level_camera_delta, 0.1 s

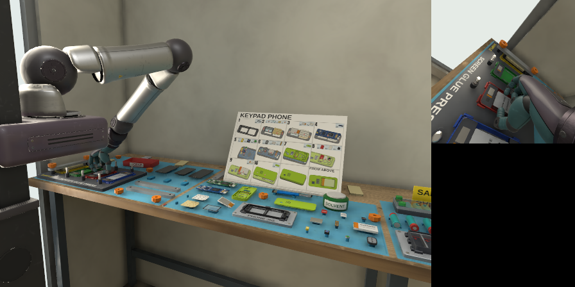R -455 314 1060, 0 100 0, -89 0 45, 19, tips 16 23 107, 17 69 108, 6 45 62, -10 43 56, -22 42 51. Base. Camera 1130, 0 17 99, 100 -2 0

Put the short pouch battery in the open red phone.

R500500500t500499500i500501500m500500500r500500500l500500500 B500500500
